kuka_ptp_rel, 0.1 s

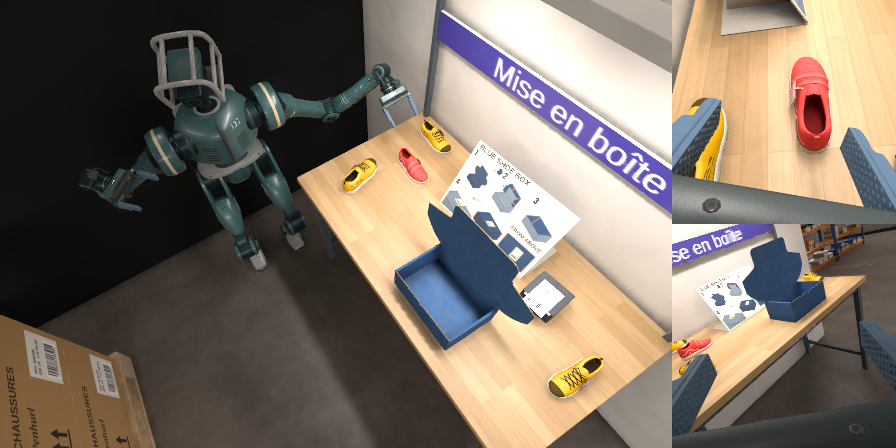R joints -31 48 85 139 -46 65 -17, 267 -309 379, 70 71 -7, 71 -70 -5, 110. L joints -10 49 73 90 -110 94 -56, 307 687 187, 79 4 -61, -15 -96 -26, 92. Torso joints 337. Base. Camera 1279 -45 1352, -50 18 -85, 48 87 -10

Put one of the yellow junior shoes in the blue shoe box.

L: PTP_REL {A1 -0.78, A2 1.48, A3 0.26, A4 -3.62, A5 -2.27, A6 -1.83, A7 -0.62}
